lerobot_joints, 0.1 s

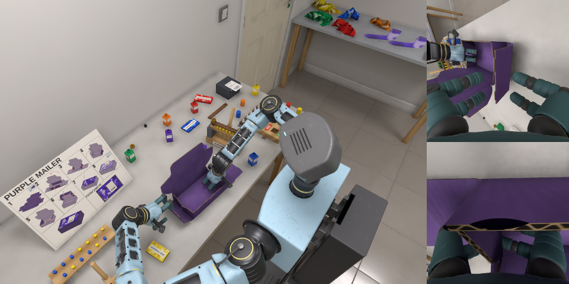R joints 88 28 -122 106 63 -60 5, 436 -95 -2, 23 -2 -97, 10 100 0, 0, tips 18 -6 106, 19 7 106, -19 7 107, -19 -7 107. L joints 69 67 -84 99 125 -62 -80, 445 185 122, -7 -71 -70, 7 70 -71, 39, tips 19 28 112, 19 -27 112, -19 -27 112, -19 27 112. Torso joints 707. Base. Camera 2 480 1117, 40 -53 -75, -78 -63 2
{"right_j1.pos": 88.1, "right_j2.pos": 28.1, "right_j3.pos": -121.7, "right_j4.pos": 106.4, "right_j5.pos": 62.6, "right_j6.pos": -59.7, "right_j7.pos": 5.4, "right_grip.pos": 0, "right_thumb_x.pos": 18.4, "right_thumb_y.pos": -5.8, "right_thumb_z.pos": 106.2, "right_index_x.pos": 18.6, "right_index_y.pos": 7.4, "right_index_z.pos": 106.1, "right_middle_x.pos": -18.6, "right_middle_y.pos": 6.9, "right_middle_z.pos": 106.8, "right_ring_x.pos": -18.6, "right_ring_y.pos": -6.8, "right_ring_z.pos": 106.6, "left_j1.pos": 68.5, "left_j2.pos": 66.9, "left_j3.pos": -84.4, "left_j4.pos": 98.9, "left_j5.pos": 125.1, "left_j6.pos": -61.7, "left_j7.pos": -79.6, "left_grip.pos": 35, "left_thumb_x.pos": 18.6, "left_thumb_y.pos": 28.0, "left_thumb_z.pos": 112.3, "left_index_x.pos": 18.6, "left_index_y.pos": -27.3, "left_index_z.pos": 111.6, "left_middle_x.pos": -18.6, "left_middle_y.pos": -27.3, "left_middle_z.pos": 111.8, "left_ring_x.pos": -18.6, "left_ring_y.pos": 27.2, "left_ring_z.pos": 111.7, "t1.pos": 707.3, "forward.pos": 0.0, "left.pos": 0.0, "turn_left.pos": 0.0}

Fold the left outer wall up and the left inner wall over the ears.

{"right_j1.pos": 87.5, "right_j2.pos": 27.6, "right_j3.pos": -122.2, "right_j4.pos": 105.9, "right_j5.pos": 61.1, "right_j6.pos": -59.4, "right_j7.pos": 6.3, "right_grip.pos": 0, "right_thumb_x.pos": 18.6, "right_thumb_y.pos": 0.1, "right_thumb_z.pos": 103.0, "right_index_x.pos": 18.6, "right_index_y.pos": -2.1, "right_index_z.pos": 100.3, "right_middle_x.pos": -18.6, "right_middle_y.pos": -2.5, "right_middle_z.pos": 100.0, "right_ring_x.pos": -18.6, "right_ring_y.pos": 3.2, "right_ring_z.pos": 99.5, "left_j1.pos": 63.5, "left_j2.pos": 66.7, "left_j3.pos": -84.3, "left_j4.pos": 92.8, "left_j5.pos": 128.4, "left_j6.pos": -61.4, "left_j7.pos": -88.4, "left_grip.pos": 35, "left_thumb_x.pos": 18.6, "left_thumb_y.pos": 27.8, "left_thumb_z.pos": 111.7, "left_index_x.pos": 18.6, "left_index_y.pos": -27.9, "left_index_z.pos": 112.1, "left_middle_x.pos": -18.6, "left_middle_y.pos": -27.9, "left_middle_z.pos": 112.3, "left_ring_x.pos": -18.6, "left_ring_y.pos": 28.2, "left_ring_z.pos": 111.6, "t1.pos": 706.8, "forward.pos": 0.0, "left.pos": 0.0, "turn_left.pos": 0.0}
